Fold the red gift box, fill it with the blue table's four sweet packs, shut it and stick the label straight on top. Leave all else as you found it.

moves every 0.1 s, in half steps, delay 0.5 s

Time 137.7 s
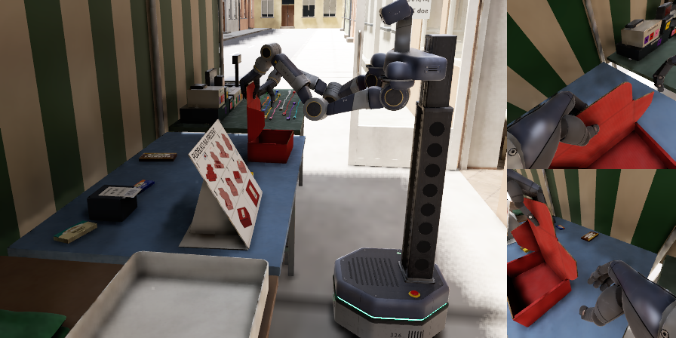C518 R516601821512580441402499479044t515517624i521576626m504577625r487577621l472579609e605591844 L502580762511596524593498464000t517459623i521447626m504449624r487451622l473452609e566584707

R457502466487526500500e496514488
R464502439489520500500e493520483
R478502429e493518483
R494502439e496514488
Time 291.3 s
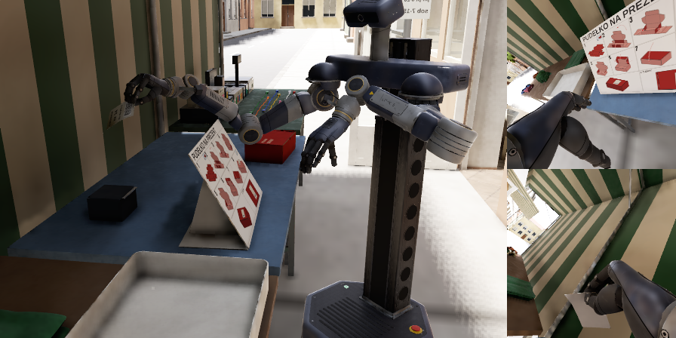C518 R414556602447553434467415459000t515540624i520551625m504552625r488552622l473549609e500597682 L550596564494600496582507557096t515512623i521396625m504394625r488393622l472397603e624568523

B475478457
B470474448
B466471441
B463469435
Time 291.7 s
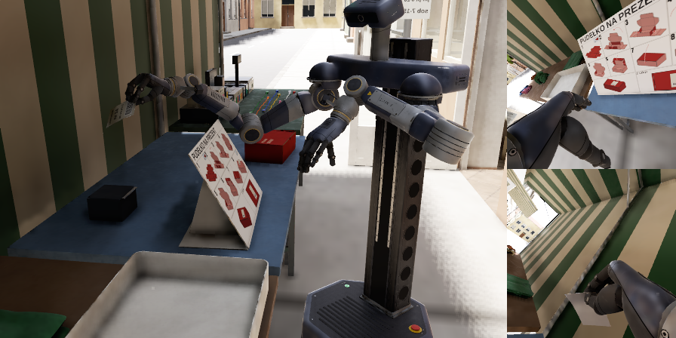C518 R413556612445553436465415460000t515540624i520551625m504552625r488552622l473549609e502597690 L547596569494600497584507554096t515512623i521396625m504394625r488393622l472397603e620568527

B460467430
B457465425
B455463422
L504498501 B454463421
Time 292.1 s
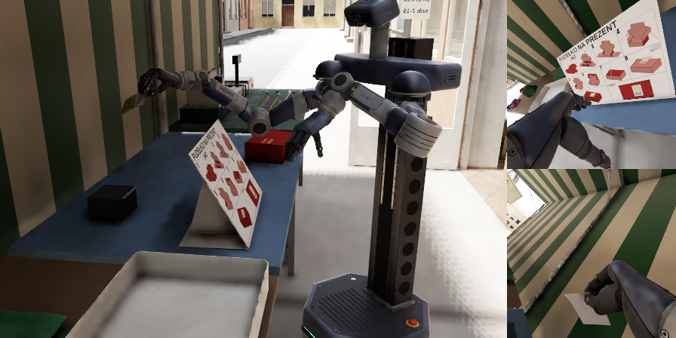C518 R415556669434553447459415467000t515540624i520551625m504552625r488552622l473549609e514598723 L539596602494600497592507538096t515512623i521396625m504394625r488393622l472397603e605568544

B454463422
B456464424
B458465427
B460467430
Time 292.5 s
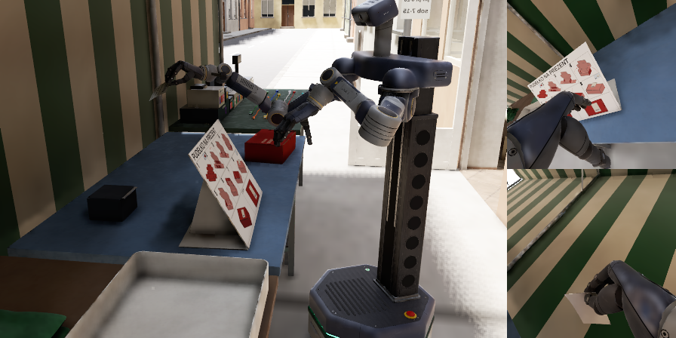C518 R431556739424553463452415477000t515540624i520551625m504552625r488552622l473549609e540598767 L537596645493600499599507515096t515512623i521396625m504394625r488393622l472397603e588568572

B463469436
B467472443
B472476451
B477480459
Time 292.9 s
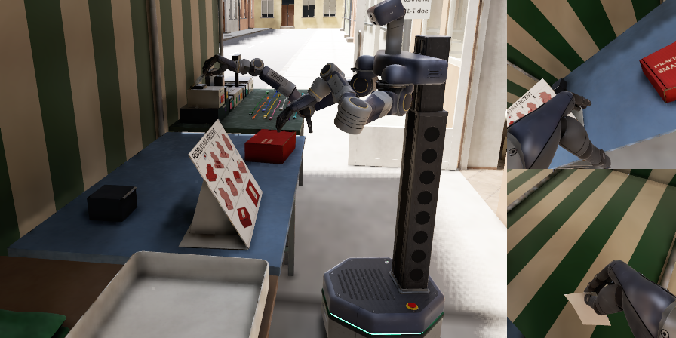C518 R460556795418553479449415487000t515540624i520551625m504552625r488552622l473549609e577597806 L544596682493600500600507495096t515512623i521396625m504394625r488393622l472397603e578568604

Rt501510497 B483485468
B488489478
B494494489
hold
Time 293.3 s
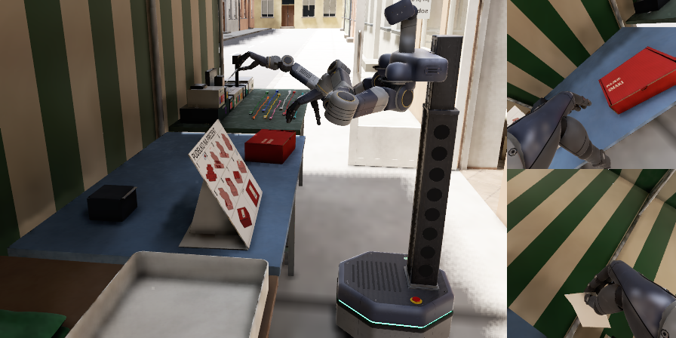C518 R494556840415553494447415497000t515540624i520551625m504552625r488552622l473549609e610597828 L557596713493600501597507477096t515512623i521396625m504394625r488393622l472397603e575568630

hold
hold
hold
hold
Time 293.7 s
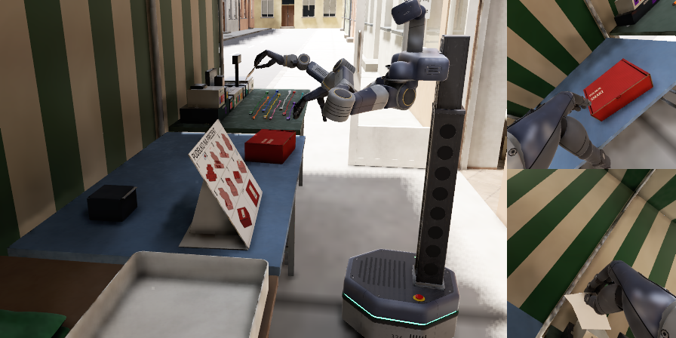C518 R509556855415553501447415501000t515540624i520551625m504552625r488552622l473549609e625597836 L563596724493600502595507470096t515512623i521396625m504394625r488393622l472397603e576568641

hold
hold
hold
hold
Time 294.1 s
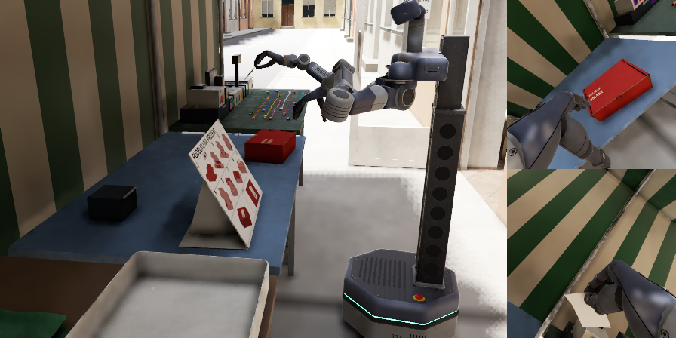C518 R508556854415553501447415500000t515540624i520551625m504552625r488552622l473549609e624597836 L562596724494600502595507470096t515512623i521396625m504394625r488393622l472397603e576568641

hold
hold
hold
hold
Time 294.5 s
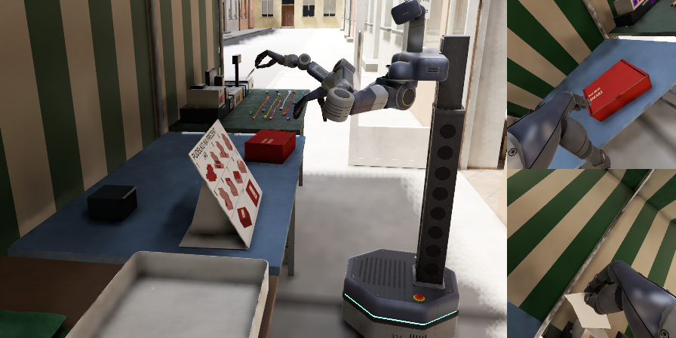C518 R509556855415553501447415501000t515540624i520551625m504552625r488552622l473549609e624597836 L562596724493600502595507470096t515512623i521396625m504394625r488393622l472397603e576568641

R509510475500494500500 L483504507499506508500
R516522448499488502500 L461508514501514515500
R520534426499486502500 L447512517503518520500
R522538414499482502500 L442514520503518522500e512526485
R524540409499480502500 L440514521502520524500e512524489
R526542409499480502500 L440514521502520524500e513526488
R526544409499478502500 L440514521502520524500e512530489
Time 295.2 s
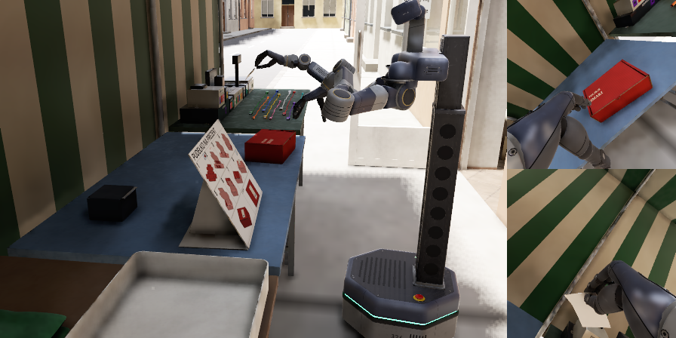C518 R510558851415553498447415499000t515540624i520551625m504552625r488552622l473549609e626601835 L559597725489599502594511467096t515512623i521396625m504394625r488393622l472397603e576570640

R523542411499478502500 L442514520503520522500e512530491
R524542409499480502500 L450512516503516520500e510522491
R524542409499480502500 L462508512503512516500e507522498
R525540411499480502500 L480502508501508509500e504516501
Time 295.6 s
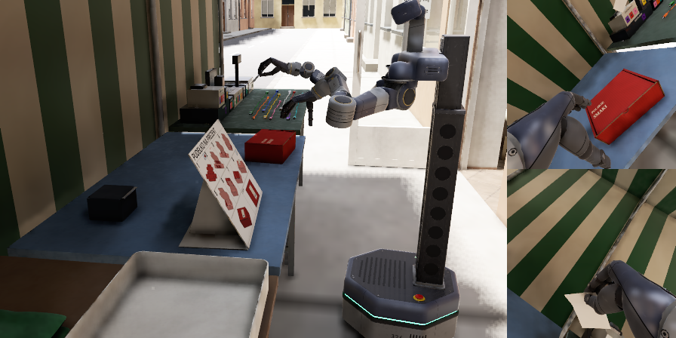C518 R514567832415551487449414493000t515540624i520551625m504552625r488552622l473549609e630612829 L546600730474596506585526454096t515512623i521396625m504394625r488393622l472397603e579575637

R525542411499480502500 Le500502500
R523544411499480502500
R523542411499480502500
R524540409499478502500
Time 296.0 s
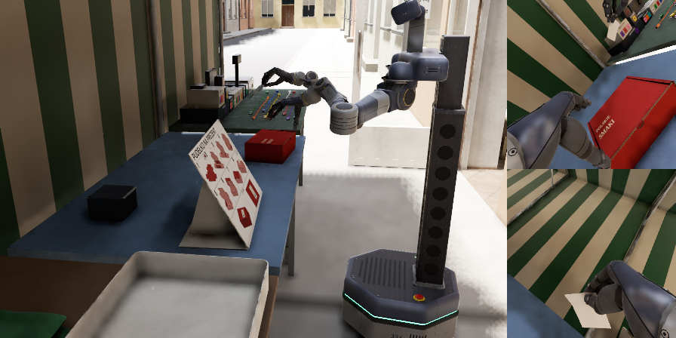C518 R519576812418550474452413485000t515540624i520551625m504552625r488552622l473549609e634621822 L533603734461591512573539444096t515512623i521396625m504394625r488393622l472397603e581580636

R523542411499478502500
R524540415499480502500
R521536423499482502500e512512477 L502500501
R518530436499486502500e510508484
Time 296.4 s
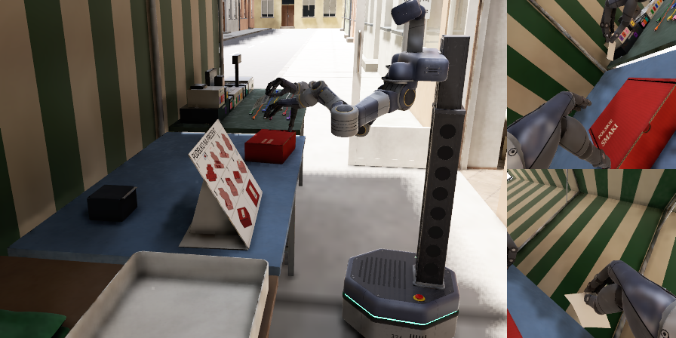C518 R524586791422549461456413479000t515540624i520551625m504552625r488552622l473549609e638628815 L531603735459590513571540442096t515512623i521396625m504394625r488393622l472397603e581580636

R515524452500490500500
R509512474500494500500
hold
hold
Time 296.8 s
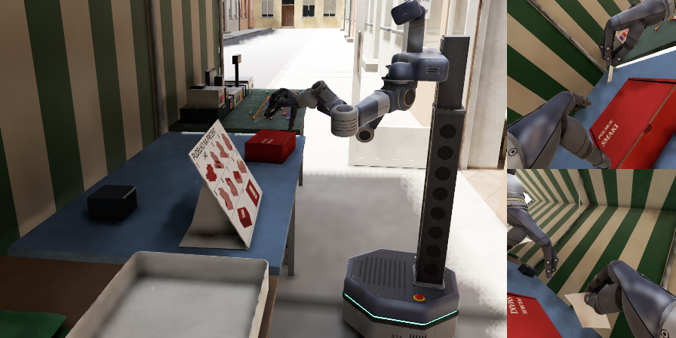C518 R529595772428547450461412473000t515540624i520551625m504552625r488552622l473549609e641633808 L531603735459590513571540442096t515512623i521396625m504394625r488393622l472397603e581580636

hold
hold
hold
R501498503 L501498503
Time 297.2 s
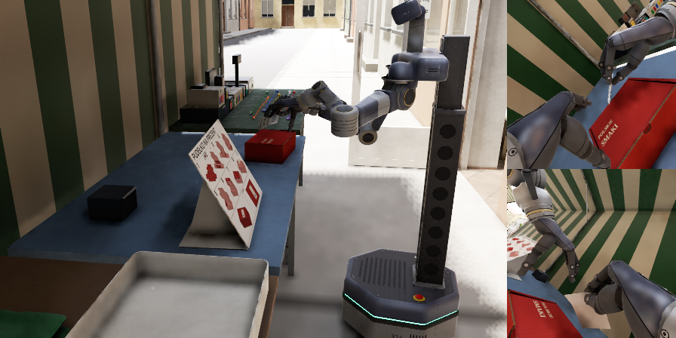C518 R531599763431547445464412470000t515540624i520551625m504552625r488552622l473549609e642634806 L531603735459590513571540442096t515512623i521396625m504394625r488393622l472397603e581580636

hold
hold
hold
hold
hold
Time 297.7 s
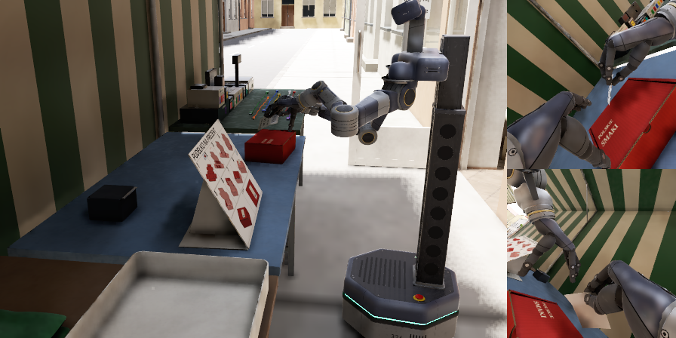C518 R531599763431547445464412470000t515540624i520551625m504552625r488552622l473549609e642634806 L531603735459590513571540442096t515512623i521396625m504394625r488393622l472397603e581580636

Rt502509497
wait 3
R503516499
R503532497500498500500
R510538495
R517538495
R521540495
R521538495
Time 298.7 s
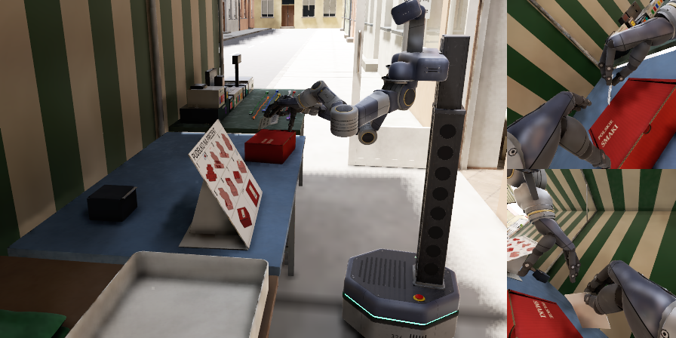C518 R531601763431547445464412470000t515540624i520551625m504552625r488551622l473549609e643634806 L531603735459590513571540442096t515512623i521396625m504394625r488393622l472397603e581580636

R518534496497500503500
R513532498496498505500 L502498501
R511528498495498507500
R506520500494500506500
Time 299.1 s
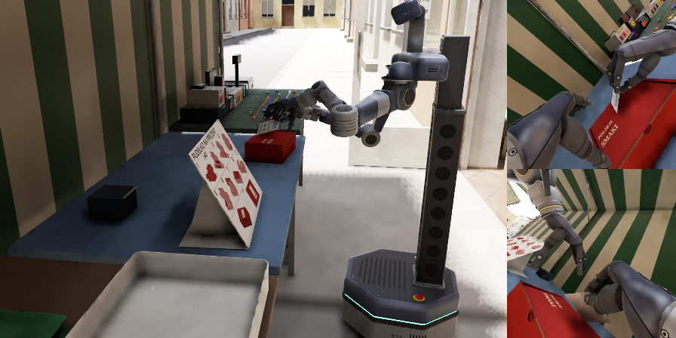C518 R533608762432547444464412470000t515540624i520551625m504552625r488551622l473549609e648637802 L531603735459590513571540442096t515512623i521396625m504394625r488393622l472397603e581580636

R504510499
R504502501499500502500
hold
R502498501
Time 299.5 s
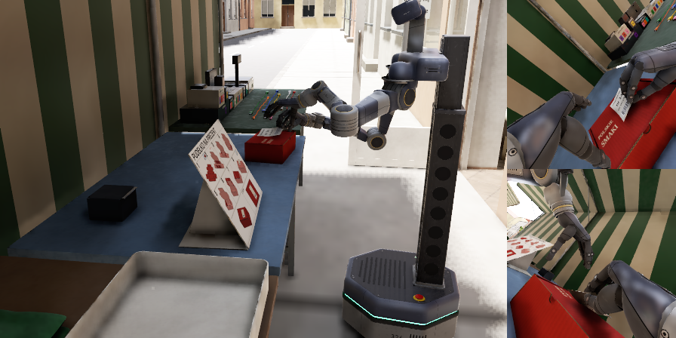C518 R536617761430543443467410472000t515540624i520551625m504552625r488551622l473549609e652639797 L531603735459590513571540442096t515512623i521396625m504394625r488393622l472397603e581580636

hold
hold
hold
hold
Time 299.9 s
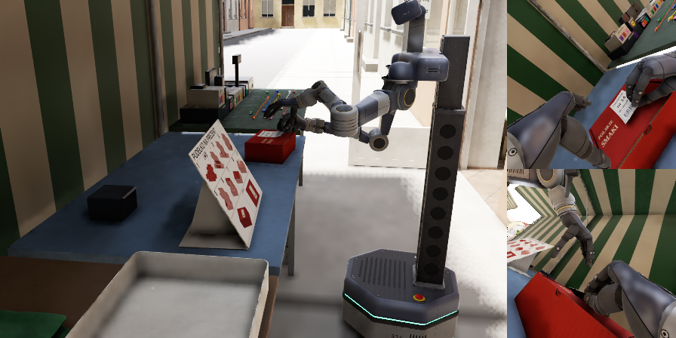C518 R537618761430541442469409474000t515540624i520551625m504552625r488551622l473549609e653639796 L531603735459590513571540442096t515512623i521396625m504394625r488393622l472397603e581580636

hold
hold
hold
hold
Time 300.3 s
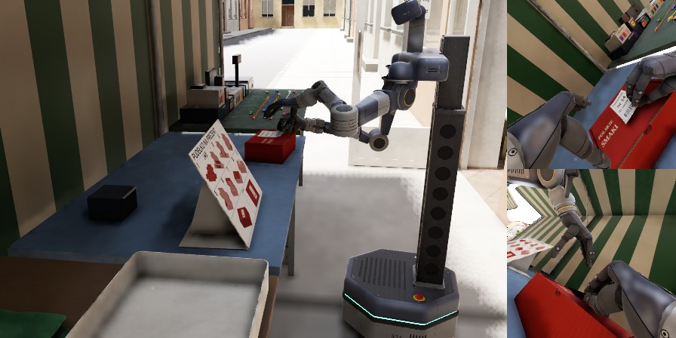C518 R537618761430541442469409474000t515540624i520551625m504552625r488551622l473549609e653639796 L531603735459590513571540442096t515512623i521396625m504394625r488393622l472397603e581580636

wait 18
R498484499504500495500
R496468501508498490500
R494468504507492492500
R495480502503486497500
R499500502500490500500
R507516498
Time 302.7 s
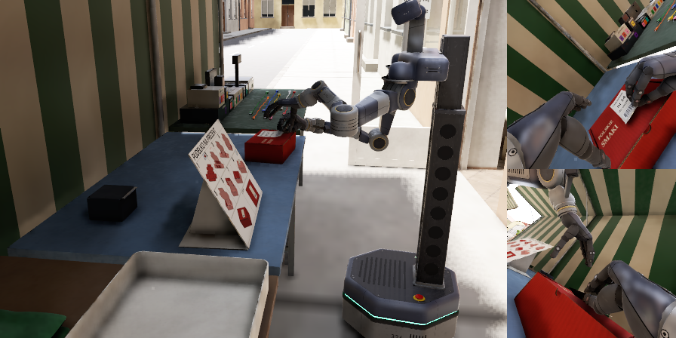C518 R536617761430543442467410473000t515540624i520551625m504552625r488551622l473549609e653639797 L531603735459590513571540442096t515512623i521396625m504394625r488393622l472397603e581580636

R511526498494498506500
R511524500490500509500
R506516500494502506500
hold
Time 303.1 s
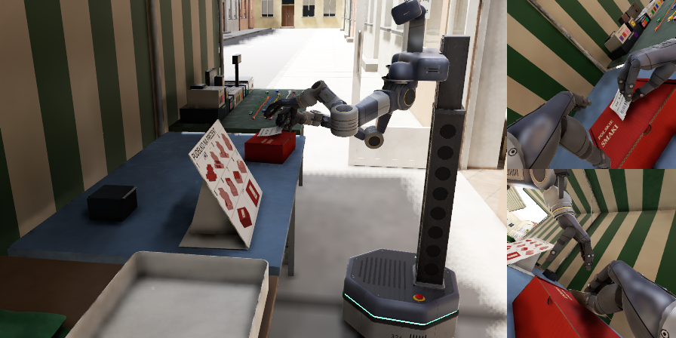C518 R535613761436547439466412467000t515540624i520551625m504552625r488551622l473549609e647637801 L531603735459590513571540442096t515512623i521396625m504394625r488393622l472397603e581580636

R502500501499500502500
hold
hold
hold
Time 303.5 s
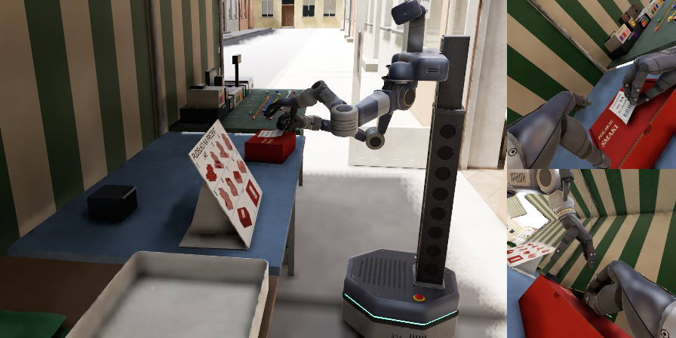C518 R537618761434542437470409471000t515540624i520551625m504552625r488551622l473549609e651638798 L531603735459590513571540442096t515512623i521396625m504394625r488393622l472397603e581580636

hold
hold
hold
hold
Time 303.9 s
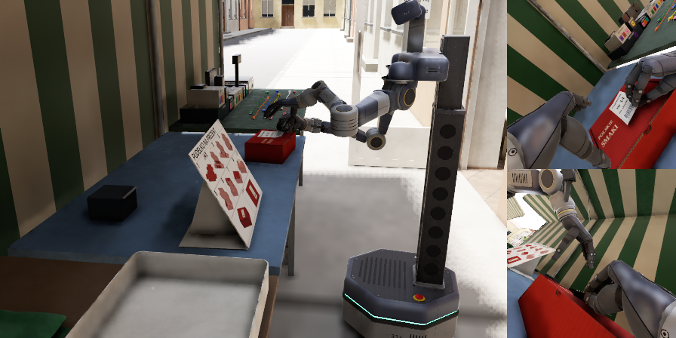C518 R537618761434541437471409472000t515540624i520551625m504552625r488551622l473549609e651639798 L531603735459590513571540442096t515512623i521396625m504394625r488393622l472397603e581580636

hold
L506522513
L512548527
L512566538500498500500
L511574542e490554539
L510568533e498546529
L504554518e504534518
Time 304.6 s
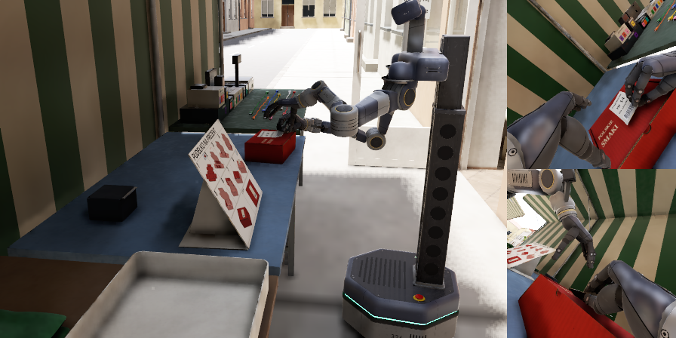C518 R537618761434541437471409472000t515540624i520551625m504552625r488551622l473549609e651638798 L531603736459590513571541443096t515512623i521396625m504394625r488393622l472397603e580582637

L499540508e506524508
L499530504e507520505
L497522501e506514502
L498518499e504510501
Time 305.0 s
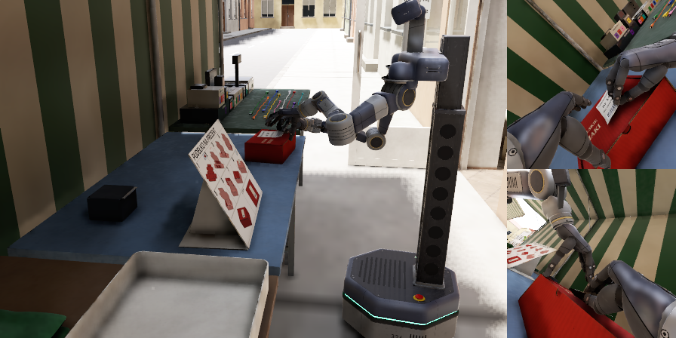C518 R537618761434541437471409472000t515540624i520551625m504552625r488551622l473549609e651638798 L533619744459590513572540443096t515512623i521396625m504394625r488393622l472397603e579593644

Le502506501
Rt501510496i500491496
Li501500500
L500508500499498497500m500501501
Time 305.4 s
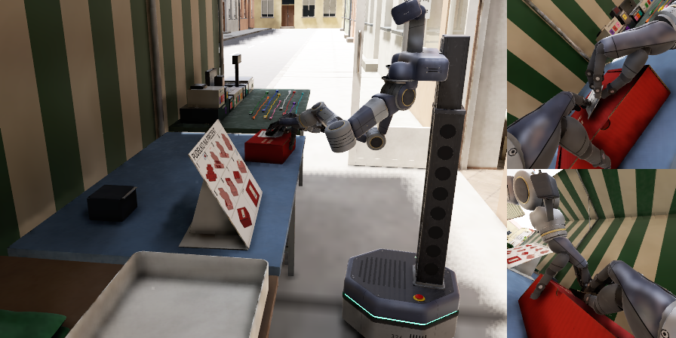C518 R537618761434541437471409472000t515540624i520551625m504552625r488551622l473549609e651638798 L533627745459590513572541443096t515512623i521396625m504394625r488393622l472397603e580597645

hold
hold
Rt501508498i499493498m500500499 Li501501500
Rt500503499i500498499m500500499r500499500
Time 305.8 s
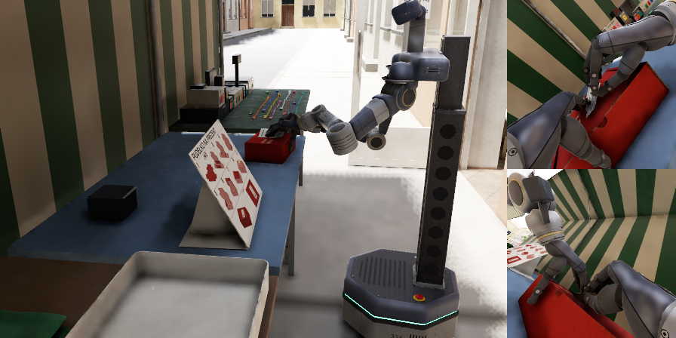C518 R537618761434541437471409472000t515540624i521551625m504552625r488551622l473549609e650639798 L532628746458590514571542443096t515512623i520394624m504393625r488393622l472397603e581598645

Rt500499500i500501500m500501500r500501500l500501500
Rt500498500i500502500m500502501r500503500l500503500 Lm500502500
Rt500497500i500504500m500504501r500504500l500504500 Li502500500
Rt500496500i500505500m500505500r500505500l500505500
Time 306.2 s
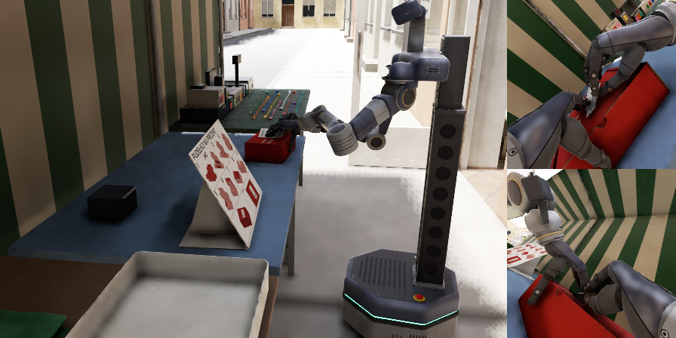C518 R537618761434541437471409472000t515540624i522550625m504552625r488551622l473549609e650639798 L532628746457589514571543444096t515512623i521394624m504393625r488393622l472397603e581599645

Rt500491500i500510500m500509500r500508500l499513500
Rt501490500r500508500l500512500
Rt501491500l500509500 Lm499502501
Rt501494500
